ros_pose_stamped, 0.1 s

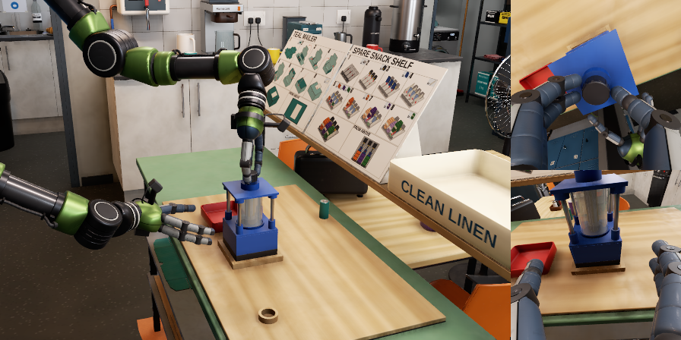R 425 -160 115, 96 0 -27, 0 -100 0, 126, tips 0 -75 146, 12 74 147, -12 74 147. L 549 -158 215, 0 1 -100, -52 -86 -1, 35, tips 0 27 145, 12 -25 146, -12 -25 146. Base. Camera 166 -1205 644, 33 87 -35, 94 -35 1
right_pose: {position: {x: 0.4255, y: -0.1601, z: 0.1155}, orientation: {x: -0.798, y: 0.003, z: -0.602, w: 0.000}}
right_gripper: {position: 0.1261}
right_thumb: {thumb_x: 0.0000, thumb_y: -0.0750, thumb_z: 0.1455}
right_index: {index_x: 0.0115, index_y: 0.0737, index_z: 0.1467}
right_middle: {middle_x: -0.0115, middle_y: 0.0737, middle_z: 0.1467}
left_pose: {position: {x: 0.5493, y: -0.1581, z: 0.2151}, orientation: {x: -0.963, y: 0.268, z: -0.001, w: 0.005}}
left_gripper: {position: 0.0350}
left_thumb: {thumb_x: 0.0000, thumb_y: 0.0269, thumb_z: 0.1452}
left_index: {index_x: 0.0115, index_y: -0.0251, index_z: 0.1462}
left_middle: {middle_x: -0.0115, middle_y: -0.0255, middle_z: 0.1461}
base: {forward: 0.0000, left: 0.0000, turn_left: 0.000}

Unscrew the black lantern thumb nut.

right_pose: {position: {x: 0.4252, y: -0.1602, z: 0.1156}, orientation: {x: -0.798, y: 0.002, z: -0.602, w: 0.000}}
right_thumb: {thumb_x: 0.0000, thumb_y: -0.0748, thumb_z: 0.1456}
right_index: {index_x: 0.0115, index_y: 0.0736, index_z: 0.1468}
right_middle: {middle_x: -0.0115, middle_y: 0.0736, middle_z: 0.1468}
left_pose: {position: {x: 0.5491, y: -0.1586, z: 0.2166}, orientation: {x: -0.853, y: 0.521, z: 0.001, w: -0.001}}
left_gripper: {position: 0.0360}
left_thumb: {thumb_x: 0.0000, thumb_y: 0.0266, thumb_z: 0.1452}
left_middle: {middle_x: -0.0115, middle_y: -0.0257, middle_z: 0.1460}
base: {forward: 0.0000, left: 0.0001, turn_left: 0.000}
